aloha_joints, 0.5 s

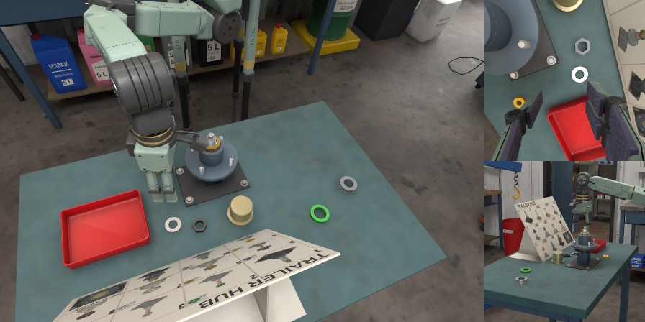R joints 55 110 -82 73 -73 103 -61, 787 -159 137, 1 0 -100, 99 -13 1, 55. Torso joints 606. Base. Camera 1107 -88 642, -57 14 -81, 15 99 7
[0.957, 1.920, -1.430, 1.276, -1.279, 1.790, -1.065, 0.46, 0.606, 0.000, 0.000, 0.000]

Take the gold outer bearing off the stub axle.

[1.045, 2.024, -1.275, 1.499, -1.122, 1.870, -0.939, 0.46, 0.606, 0.000, 0.000, 0.000]
